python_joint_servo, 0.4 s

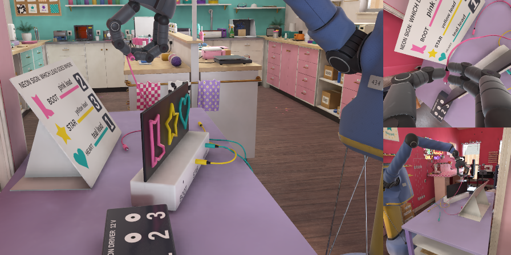R joints 137 14 -127 81 -74 21 -31, 938 -136 302, 39 -20 -90, -92 -5 -39, 2, tips 0 -14 159, 15 10 160, -15 12 161. Torso joints 503. Base. Camera 1203 697 391, -43 -85 -30, -89 46 -1
arm.servo_j([2.391, 0.247, -2.217, 1.422, -1.290, 0.370, -0.541])
arm.gripper.move(0.002)
arm.move_thumb(0.000, -0.014, 0.159)
arm.move_index(0.015, 0.010, 0.160)
arm.move_middle(-0.015, 0.012, 0.161)
torso.move(0.503)
base.move(0.000, 0.000, 0.000)

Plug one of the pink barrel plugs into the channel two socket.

arm.servo_j([2.384, 0.135, -2.211, 1.451, -1.193, 0.166, -0.726])
arm.gripper.move(0.000)
arm.move_thumb(0.000, 0.003, 0.148)
arm.move_index(0.015, -0.003, 0.152)
arm.move_middle(-0.015, -0.003, 0.153)
